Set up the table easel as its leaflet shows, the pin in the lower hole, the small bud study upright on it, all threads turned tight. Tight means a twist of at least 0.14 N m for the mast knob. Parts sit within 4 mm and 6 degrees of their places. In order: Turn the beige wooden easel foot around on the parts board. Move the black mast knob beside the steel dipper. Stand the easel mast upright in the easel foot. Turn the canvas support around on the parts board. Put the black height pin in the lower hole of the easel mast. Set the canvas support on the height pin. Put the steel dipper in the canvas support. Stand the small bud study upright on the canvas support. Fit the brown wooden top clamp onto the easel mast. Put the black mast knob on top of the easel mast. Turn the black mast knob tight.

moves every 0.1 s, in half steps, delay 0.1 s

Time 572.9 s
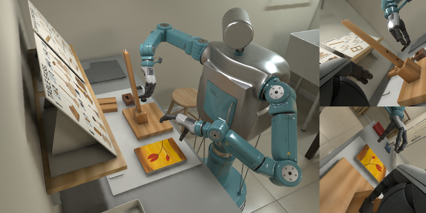C537 R492686525482598494534500406014t515527624i515567626m506545563e512636619 L521686459450582529571557459096t515512623i521394624m504394625e621682399

R508516457500484500500i502492498
R504512458500494500500i501492498
R501506466t500508498
R502502480
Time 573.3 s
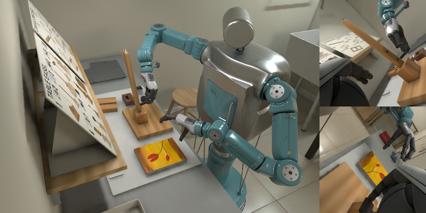C537 R494689516483598492544500410014t515527624i515568625m506545563e504635611 L521687459450582529571557459096t515512623i521394624m504394625e621682400

Rt501509498
R500500500
hold
hold
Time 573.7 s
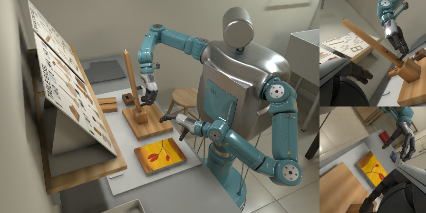C537 R494689515483598492543500410014t515527624i515568625m506545563e502635609 L521686459450582529571557459096t515512623i521394624m504394625e621682400

R500496500498498502500
R498494500498494504500
R498494500498494504500
R496496498498496504500
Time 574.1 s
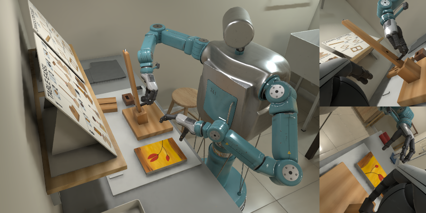C537 R494688515481598490546500411014t515527624i515568625m506545563e502635609 L521686459450582529571557459096t515512623i521394624m504394625e621682400

R490498495
R485502493
R488502495
hold
